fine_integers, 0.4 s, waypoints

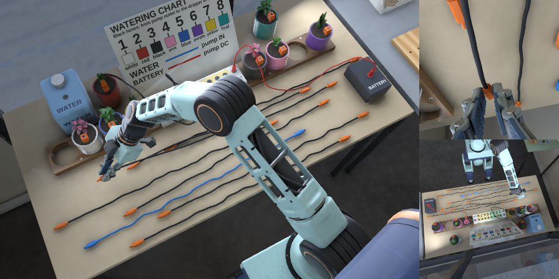R 530 389 79, -5 59 -80, -100 -9 -1, 13. Base. Camera 47 268 1200, 36 -18 -92, -45 -89 -1
53008,38925,7940,-19467,17744,6324,1347,0,0,0

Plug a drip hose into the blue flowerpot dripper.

53188,39226,14315,-27382,13750,1981,0,-13,9,0
